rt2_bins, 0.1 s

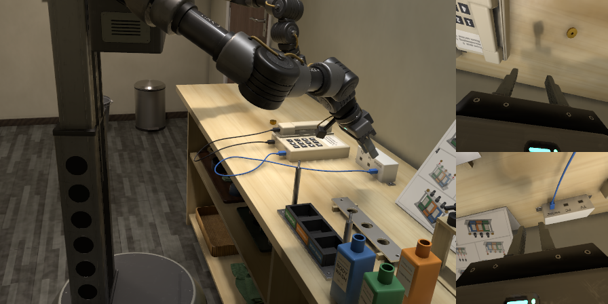R 692 -226 125, 60 12 -79, -19 98 0, 27. L 596 242 164, 34 4 -94, -20 98 -3, 56. Base. Camera 185 -1371 615, 10 91 -40, 100 -8 5

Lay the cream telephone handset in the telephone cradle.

1 128 128 128 128 128 128 193 128 128 128 128 128 128 124 128 128 128
